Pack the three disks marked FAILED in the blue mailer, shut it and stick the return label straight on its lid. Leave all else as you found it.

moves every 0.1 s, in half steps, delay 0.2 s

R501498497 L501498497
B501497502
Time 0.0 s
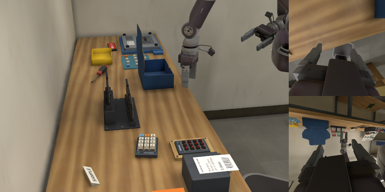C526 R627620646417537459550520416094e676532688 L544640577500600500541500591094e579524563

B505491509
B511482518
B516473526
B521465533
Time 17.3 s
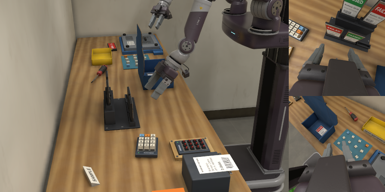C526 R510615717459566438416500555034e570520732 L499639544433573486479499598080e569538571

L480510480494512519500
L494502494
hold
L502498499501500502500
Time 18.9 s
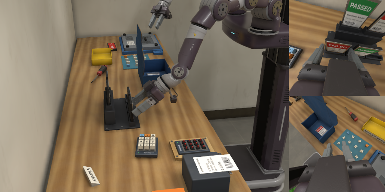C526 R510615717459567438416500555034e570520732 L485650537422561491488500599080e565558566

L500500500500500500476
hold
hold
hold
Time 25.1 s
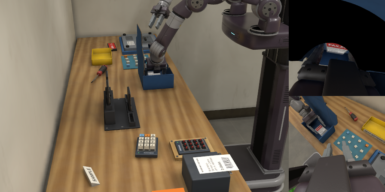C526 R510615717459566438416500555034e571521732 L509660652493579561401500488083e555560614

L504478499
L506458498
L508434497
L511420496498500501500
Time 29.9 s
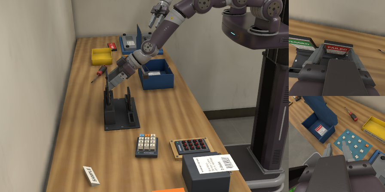C526 R510615717459567438416500555034e570520732 L457636569422561491488500599080e555556589

L503498501500500500500
L503496501
L503494501
L502478499
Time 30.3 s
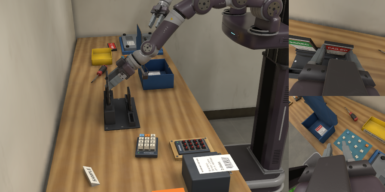C526 R510615717459567438416500555034e570520732 L457636569421561491488500599070e554557589

L502458499
L504436501
L504416501
L514408503
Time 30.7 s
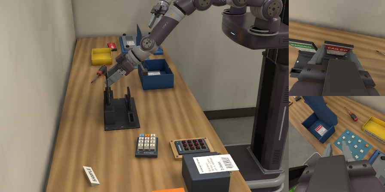C526 R510615717459567438416500555034e570520732 L457628568421561491488500599070e555550589

L529414504
L558442508
L588472513501500496500
L594492519500498489500
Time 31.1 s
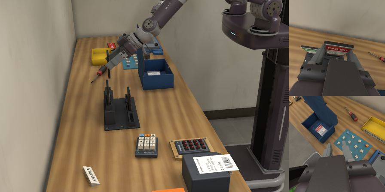C526 R510615717459567437416500555034e570520732 L461612569421561491488500599070e559537590

L586504526500496483500
L573514531500494477500
L568516535502492471500
L573518543508484469500
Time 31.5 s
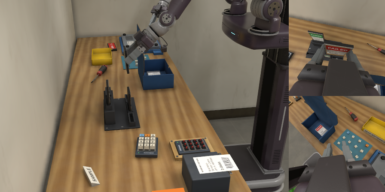C526 R510615717459566438416500555034e570521732 L481611574429569488485502599070e570522594

L581518547514476469500
L573516542516474475500
L561514538518474481500
Re496502501 L559516538524468483500e515492518
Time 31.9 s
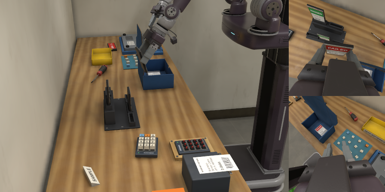C526 R510615717459566437416500555034e570520732 L497615583447584486470497595070e576518600

L563516543527462482500
L560514542525464482500
L550510539522468484500
L545512541524468485500
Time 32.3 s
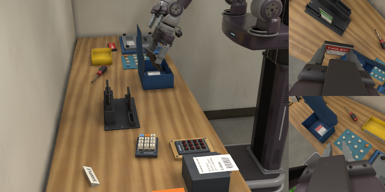C526 R510615717459567438416500555034e570520732 L509618592461592490446486583070e580516604

L539514548528468483500
L528516558528468483500
L514516563528468483500
L502514565529470485500
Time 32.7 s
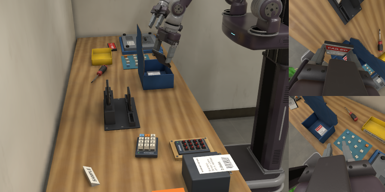C526 R510615717459567438416500555034e570520732 L517621602474597500426480564070e579515606

L497514567529472487500
L494516572531470486500
L492516577533468486500
L492512571531472486500
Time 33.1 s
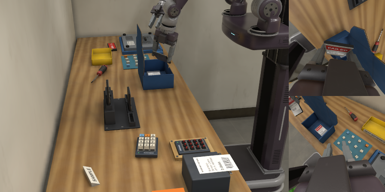C526 R510615717459567438416500555034e570520732 L516624615482597514413478544070e576518608

L494510564529476487500
L493514569534474483500
L493516579539470479500
L490514584541468479500
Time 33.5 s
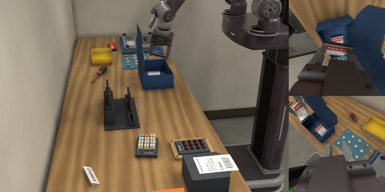C526 R510615717459567438416500555034e570520732 L514627631488594532404481520070e571523611

L489512581539470479500
L492510565532476484500
L494506543522484490500
L499502522513492495500
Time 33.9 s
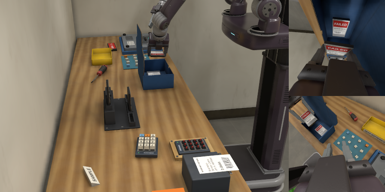C526 R510615717459567438416500555034e570520732 L512631648493583555400495494070e565532613

hold
hold
hold
hold
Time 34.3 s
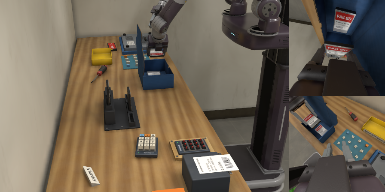C526 R510615717459566438416500555034e570520732 L511631652492579561401499489070e563536614

L501512497
L499530498500498500500
L495548498
L495562498
L494566496500500500500
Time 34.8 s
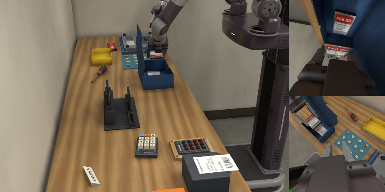C526 R510615717459566438416500555034e570520732 L511635652492579561401500488070e562539614

L496562495
L499552496
L501542497
L502532499
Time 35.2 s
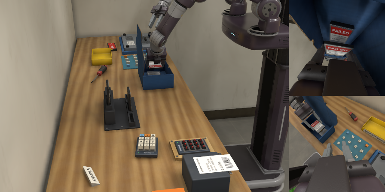C526 R510615717459567438416500555034e570520732 L509651652493579561401500488070e557553614

L502522499
hold
L501500497500500500513
hold
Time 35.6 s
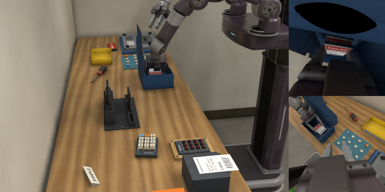C526 R510615717459566438416500555034e570520732 L509657652492579561401500488070e556558614

L504500499
hold
L504494499
L504476499
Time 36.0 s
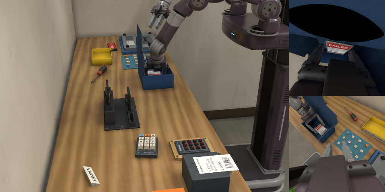C526 R510615717459566438416500555034e570520732 L509658652493579561401500488083e556558614

L506456500
L508434499498500501500
L509422497496504501497
L509428490489510506500
